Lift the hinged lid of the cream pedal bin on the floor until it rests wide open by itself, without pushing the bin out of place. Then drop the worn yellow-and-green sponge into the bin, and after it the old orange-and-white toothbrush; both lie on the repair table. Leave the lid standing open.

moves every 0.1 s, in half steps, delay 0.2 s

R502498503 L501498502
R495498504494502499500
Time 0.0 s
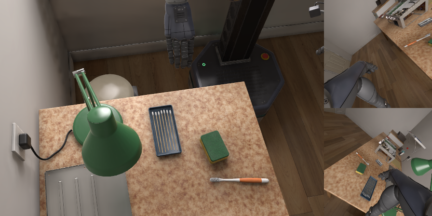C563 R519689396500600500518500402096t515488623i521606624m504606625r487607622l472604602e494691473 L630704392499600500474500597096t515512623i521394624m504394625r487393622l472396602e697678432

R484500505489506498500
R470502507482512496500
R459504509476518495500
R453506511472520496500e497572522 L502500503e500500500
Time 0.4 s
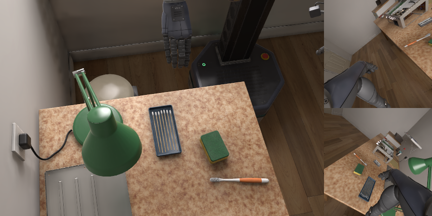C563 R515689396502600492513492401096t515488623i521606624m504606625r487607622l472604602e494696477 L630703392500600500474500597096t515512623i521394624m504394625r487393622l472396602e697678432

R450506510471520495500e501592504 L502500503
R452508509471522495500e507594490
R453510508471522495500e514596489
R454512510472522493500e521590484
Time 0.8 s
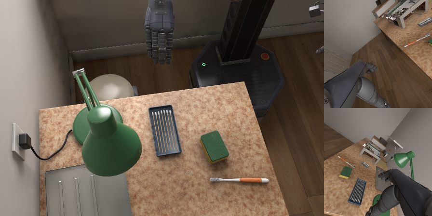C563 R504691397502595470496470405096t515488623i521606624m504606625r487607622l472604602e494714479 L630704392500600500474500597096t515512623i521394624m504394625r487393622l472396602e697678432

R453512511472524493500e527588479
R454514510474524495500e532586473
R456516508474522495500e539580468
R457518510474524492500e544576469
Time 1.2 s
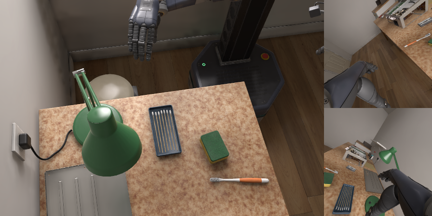C563 R493694398500586450478451416096t515488623i521606624m504606625r487607622l472604602e500734475 L630704392500600500474500597096t515512623i521394624m504394625r487393622l472396602e697678432

R457520510474524492500e544570482
R457522510474524492500
R460522510474524492500
R462524509476524491500
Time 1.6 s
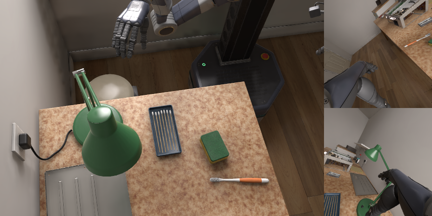C563 R483698399494575434460437433096t515488623i521606624m504606625r487607622l472604602e510750471 L630704392500600500474500597096t515512623i521394624m504394625r487393622l472396602e697678432

R463528508476526491500
R464532510476526488500
R466534511476526488500
R467536510477526487500
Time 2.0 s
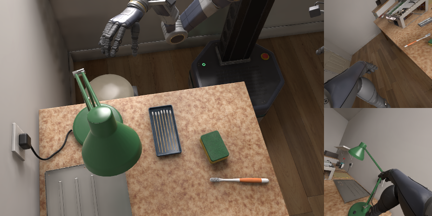C563 R474704400485561423444430455096t515488623i521606624m504606625r487607622l472604602e521762471 L630704392500600500474500597096t515512623i521394624m504394625r487393622l472396602e697678432

R470538510479526486500
R473544511479526486500
R476548511481526485500
R480550513481526482500
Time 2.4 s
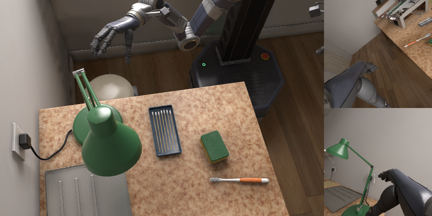C563 R466713402475550417430432480096t515488623i521606624m504606625r487607622l472604602e535770471 L630704392500600500474500597096t515512623i521394624m504394625r487393622l472396602e697678432

R483554513481524482500
R487558513483524481500
R491562514486526478500
R497566515487526477500
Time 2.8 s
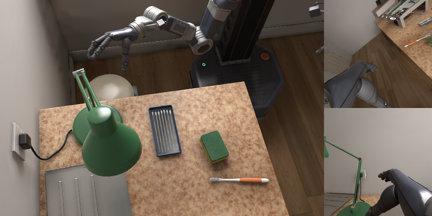C563 R461725404466542416419442504096t515488623i521606624m504606625r487607622l472604602e549776472 L630704392500600500474500597096t515512623i521394624m504394625r487393622l472396602e697678432

R499568516489524476500
R503572518491524474500
R509574518491526474500
R515576519491524474500
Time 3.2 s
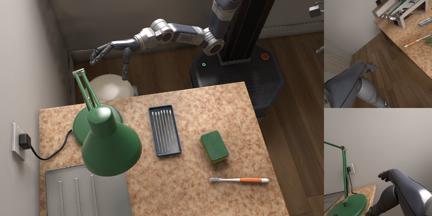C563 R461741408458543420412459525096t515488623i521606624m504606625r487607622l472604602e560778474 L630704392500600500474500597096t515512623i521394624m504394625r487393622l472396602e697678432

R516578521492524473500
R519582521493524470500
R523584523493524470500
R527586525494522472500
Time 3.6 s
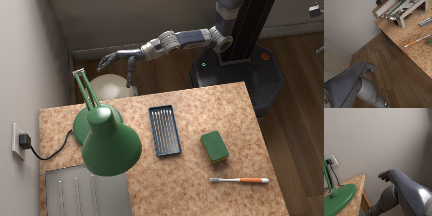C563 R464760412453547426412480543096t515488623i521606624m504606625r487607622l472604602e569779479 L630704392500600500474500597096t515512623i521394624m504394625r487393622l472396602e697678432

R529588525494522472500
R531590527494524472500
R533592527495522474500
R535592529495522474500
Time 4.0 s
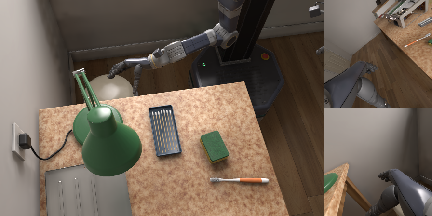C563 R470780418451554432419500559096t515488623i521606624m504606625r487607622l472604602e575778484 L630704392500600500474500597096t515512623i521394624m504394625r487393622l472396602e697678432

R536592530493522475500e527494515
R535590533493520478500
R535592536493518478500
R535592533493518480500
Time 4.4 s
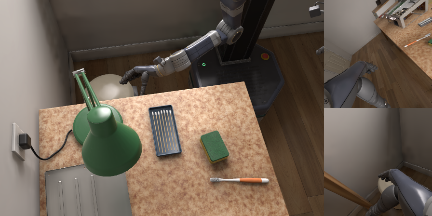C563 R478801425450560438432518571096t515488623i521606624m504606625r487607622l472604602e580777489 L630704392500600500474500597096t515512623i521394624m504394625r487393622l472396602e697678432

R535590536491518482500
R535590539491516482500
R535590539491516484500
R533590540487516487500
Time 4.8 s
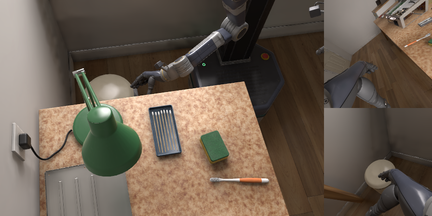C563 R486822433452564440445532578096t515488623i521606624m504606625r487607622l472604602e585775492 L630704392500600500474500597096t515512623i521394624m504394625r487393622l472396602e697678432

R532590541486514488500
R531588544486512491500
R528584544485510494500
R522570539488508494500
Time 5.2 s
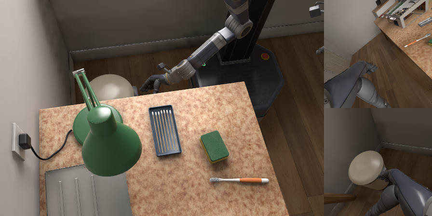C563 R493842442450561439457544579096t515488623i521606624m504606625r487607622l472604602e590774494 L630704392500600500474500597096t515512623i521394624m504394625r487393622l472396602e697678432

R515552526489506496500
R508530517493504498500
hold
hold
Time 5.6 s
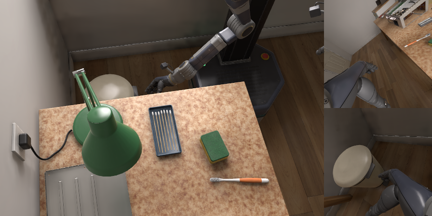C563 R497855448449558436463552577096t515488623i521606624m504606625r487607622l472604602e591774493 L630704392500600500474500597096t515512623i521394624m504394625r487393622l472396602e697678432

R500498500
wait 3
R498498501
hold
hold
R498500501
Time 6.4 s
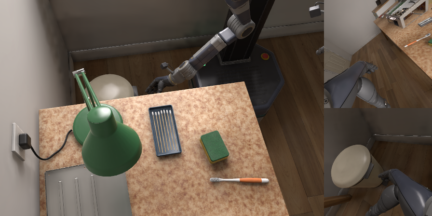C563 R496855448449558436463552577096t515488623i521606624m504606625r487607622l472604602e591774493 L630704392500600500474500597096t515512623i521394624m504394625r487393622l472396602e697678432

R483514501
R467530500501500502500
R456534498
R453528498501500502500
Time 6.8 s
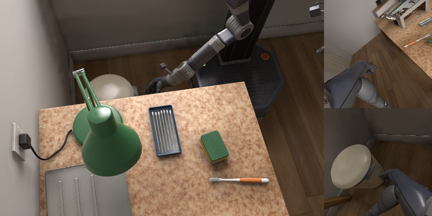C563 R493858448449558437462551577096t515488623i521606624m504606625r487607622l472604602e587775490 L631704392499600500474500597096t515512623i521394624m504394625r487393622l472396602e697678432

R462506496
R475484497503502500500
R488466497
R494452499501500502500
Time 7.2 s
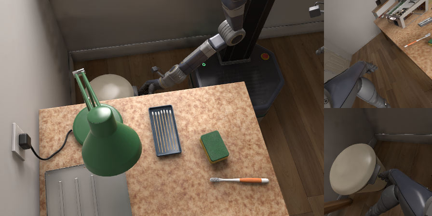C563 R484860447448558438462550578096t515488623i521606624m504606625r487607622l472604602e581777486 L630704392500600500474500597096t515512623i521394624m504394625r487393622l472396602e697678432

R492440499
R489430498502498503500
R482416496
R474406495i502500500
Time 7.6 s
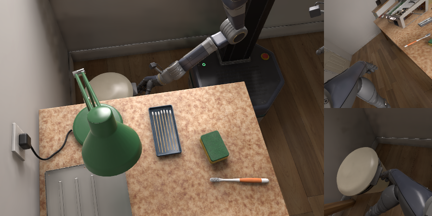C563 R483848447448559438462548579096t515488623i520606624m504606625r487607622l472604602e584776489 L630704392500600500474500597096t515512623i521394624m504394625r487393622l472396602e697678432

R468404494501500502500
R460406493502500503500
R451408492
R446412491
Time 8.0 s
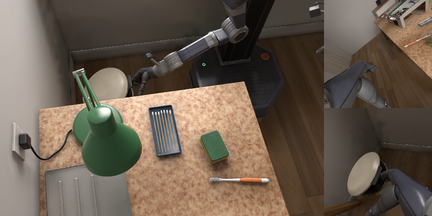C563 R475827445447559439461547579096t515488623i521606624m504606625r487607622l472604602e583776488 L630704392500600500474500597096t515512623i521394624m504394625r487393622l472396602e697678432

R438418492502500503500
R432424489
R425432487
R422438487501498502500i501499500
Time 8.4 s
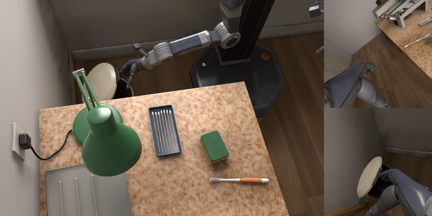C563 R462809443446559440461546580096t515488623i521606624m504606625r487607622l472604602e572778480 L630704392500600500474500597096t515512623i521394624m504394625r487393622l472396602e697678432

R416446486502498503500
R411454485
R411464485501500502500e415478464
R412472487
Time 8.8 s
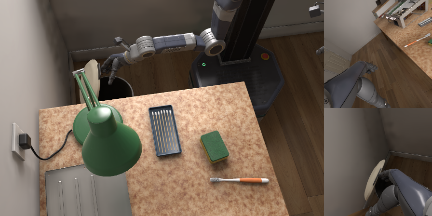C563 R443797439446559440459544580096t515488623i521606624m504606625r487607622l472604602e554776469 L630704392500600500474500597096t515512623i521394624m504394625r487393622l472396602e697678432

R420480488501500502500
R432488489502500503500i500498501
R446494491i500497501
R458494494i500499501
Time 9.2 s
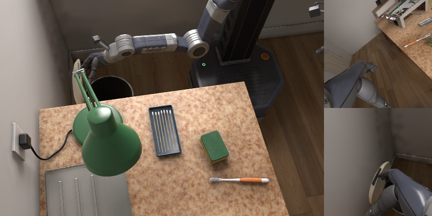C563 R425793436446559441459543580096t515488623i522605624m504606625r487607622l472604602e538770463 L630704392500600500474500597096t515512623i521394624m504394625r487393622l472396602e697678432

R479496499i500502500
R496498501
hold
hold
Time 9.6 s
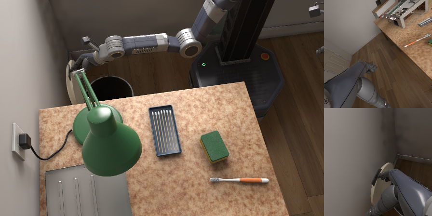C563 R419793435445559441459543581096t515488623i522604625m504606625r487607622l472604602e533767461 L630704392500600500474500597096t515512623i521394624m504394625r487393622l472396602e697678432

hold
hold
hold
R502498503
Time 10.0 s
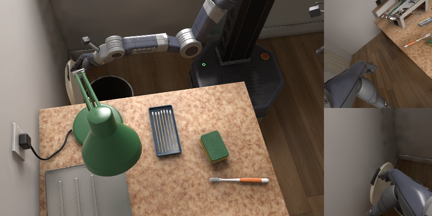C563 R419793435445559441459543581096t515488623i522604625m504606625r487607622l472604602e533767461 L630704392500600500474500597096t515512623i521394624m504394625r487393622l472396602e697678432

hold
hold
hold
R512488496501494504500t500504501i499495500m500495500r500495500l500497502
R523476490503486508500
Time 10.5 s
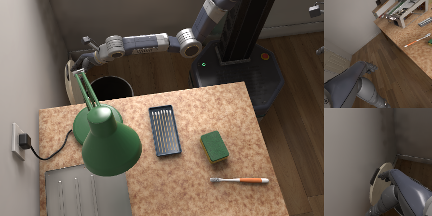C563 R419793435445559441459543581096t515488623i522604625m504606625r487607622l472604602e533767462 L630704392500600500474500597096t515512623i521394624m504394625r487393622l472396602e697678432

R536466485504476509500t500504501i500497500m500495500r500495500l500497502
R545458480506470511500t500506501m500495500r500495500l500496502
R554452479507468512500m500495500r500495500
R559448475507468515500t500503500i500506498m500499500l500497502
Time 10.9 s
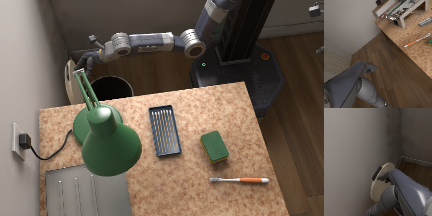C563 R426786431451558434443536574090t515493624i521595627m504600625r488600622l472600604e539771464 L630704392500600500474500597096t515512623i521394624m504394625r487393622l472396602e697678432

R564446471507468515500t500510501i500502499m500498500
R570444469505468514500t500501499i500506498l501500500
R573444467504468512500i500504498l501500500
R576444465504468512500t500496499l500501500
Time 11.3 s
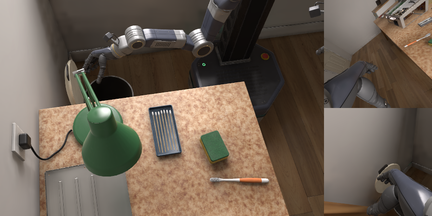C563 R441774425462557427423525559080t515502625i521595627m504597625r488597622l472596606e548775468 L630704392500600500474500597096t515512623i521394624m504394625r487393622l472396602e697678432

R578444463504470515500
R578446463503470513500
R579450462503472510500
R580452459503474510500t500508501m500498500e513504513
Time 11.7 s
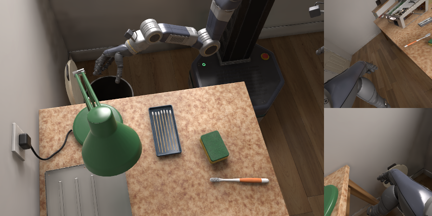C563 R459762416474556421410515540084t515498624i521595627m504596625r488597622l473596607e555777471 L630704392500600500474500597096t515512623i521394624m504394625r487393622l472396602e697678432

R578454458503474510500t501522501i500498500m500494500
R580458459503474510500t500498500i500504498m500501500
R582460455502474509500m500502500
R582462452502474509500
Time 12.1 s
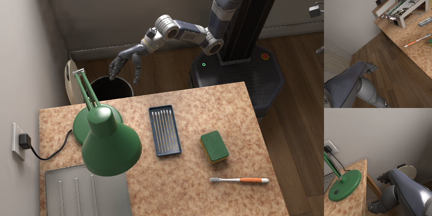C563 R477752407486557419403506522067t516510625i520592628m504593625r488597622l473596607e558777473 L630704392500600500474500597096t515512623i521394624m504394625r487393622l472396602e697678432

R581464451502476509500t500495499
R582468450502476509500
R583470447502476509500i501506498
R581474448500476507500t500512501i500503499m500497500
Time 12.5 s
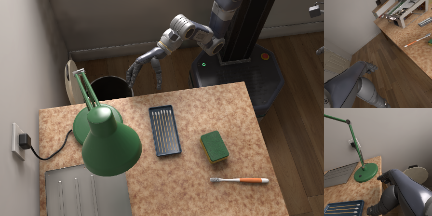C563 R496745395497557418400499503083t515497624i520595627m504596625r488597622l473596607e558777472 L630704392500600500474500597096t515512623i521394624m504394625r487393622l472396602e697678432

R582478445500476507500t501523501i500497501m500494500
R582482442500476507500t501524500i500494501m500494500
R581484441500476507500t500490499i501503498m500503500
R579488439500476507500t499481499
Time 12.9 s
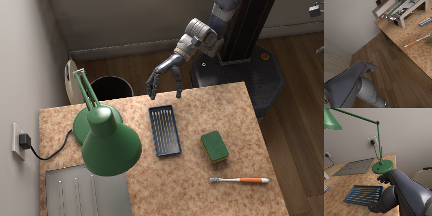C563 R515740382509558419401494485060t516516625i520592628m504591625r488597622l473596607e556777469 L630704392500600500474500597096t515512623i521394624m504394625r487393622l472396602e697678432

R578492438499476506500e483492475
R578494438499476506500i500502499e483490475
R574496439499476506500
R568500443501478504500
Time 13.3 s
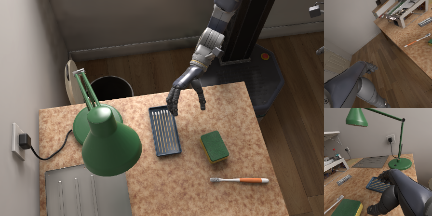C563 R533738368520559422406489467083t515498624i521596626m504596625r488597622l473596607e553775463 L630704392500600500474500597096t515512623i521394624m504394625r487393622l472396602e697678432

R552502456500484503500
R535502470500488503500
R517500487
hold
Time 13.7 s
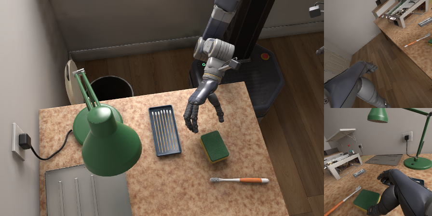C563 R545739358529561426412486455084t515498624i521596625m504596625r488597622l473596607e552773458 L630704392500600500474500597096t515512623i521394624m504394625r487393622l472396602e697678432

hold
hold
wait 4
R506514485501498502500
R513530467504496505500
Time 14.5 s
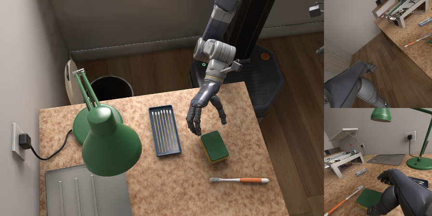C563 R545739357529561426412486454084t515498624i521596625m504596625r488597622l473596607e552773457 L630704392500600500474500597096t515512623i521394624m504394625r487393622l472396602e697678432

R517544457504494505500
R519550453502494506500
R516546465
R510532480501500502500
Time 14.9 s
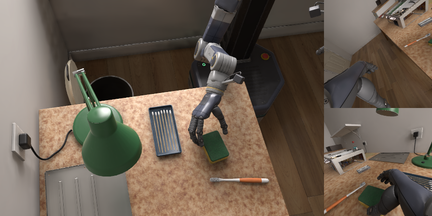C563 R548749348530564429415484450084t515498624i521596625m504596625r488597622l473596607e553773457 L630704392500600500474500597096t515512623i521394624m504394625r487393622l472396602e697678432

R504516492
hold
hold
hold
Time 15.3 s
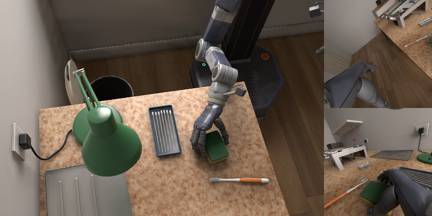C563 R550753345529564429415484450084t515498624i521596625m504596625r488597622l473596607e554774457 L630704392500600500474500597096t515512623i521394624m504394625r487393622l472396602e697678432

Rt500509500i500492500m500492500r500492500l500492503
R501498502t500512500i500488500m500488500r500488500l500489503
Rt500512500i500489500m500488500r500488500l500488502
Rt500511500i500489500m500488500r500488500l500491500
Rt500503500i500499500m500499500r500495500l500499499
Rt501509500i500496500m500499500r500496500l499500499
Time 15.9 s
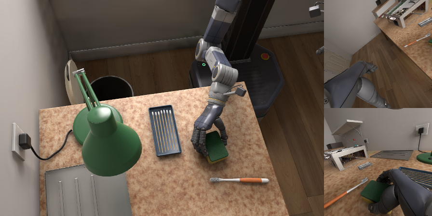C563 R550753345529564429415484450062t515508624i521585626m504584625r488585622l473583611e554774457 L630704392500600500474500597096t515512623i521394624m504394625r487393622l472396602e697678432

Rt501515498i500493499m500497499r500498500l499499499
Rt501516498
R499490506t500514498i499492499m500494499r500496500l500497500
R497474512499500498500t500512499i499492500m500494500r500494500l500496500
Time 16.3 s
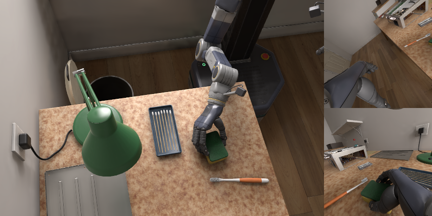C563 R550753345529564429415484450051t516516624i521581625m504582625r488580622l473581609e554774457 L630704392500600500474500597096t515512623i521394624m504394625r487393622l472396602e697678432

R495458519498502497500t500511499i500492500m500494500r500494500l500496500
R493448523496502495500t500511498i500492499m500494499r500494500l500496500e483492485
R494450522498502497500t500509498m500494499r500494500l500496500
R493460518499502498500t500506499i500496499l500496500
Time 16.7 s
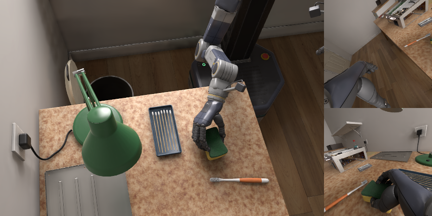C563 R549747348530563428414485451041t516521624i521576625m504578625r487576622l473576609e552773455 L630704392500600500474500597096t515512623i521394624m504394625r487393622l472396602e697678432

R497474512t499503500i500498500m500497500r500495499
R499488506499500498500t499502500
Rt499502500i500499500
Rm500499500
